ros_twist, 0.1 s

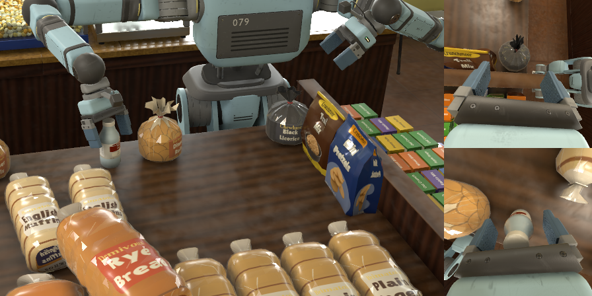R 624 -571 82, 35 20 -91, 50 -87 0, 85. L 596 27 234, -6 -74 -67, -100 8 0, 94. Camera 2099 -785 941, -81 28 -51, 30 95 4

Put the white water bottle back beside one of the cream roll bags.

right_twist: {linear: {x: 0.001, y: 0.000, z: 0.110}, angular: {x: 0.00, y: 0.00, z: 0.00}}
right_gripper: {position: 0.085}
left_twist: {linear: {x: 0.000, y: 0.000, z: 0.000}, angular: {x: 0.00, y: 0.00, z: 0.00}}
left_gripper: {position: 0.094}
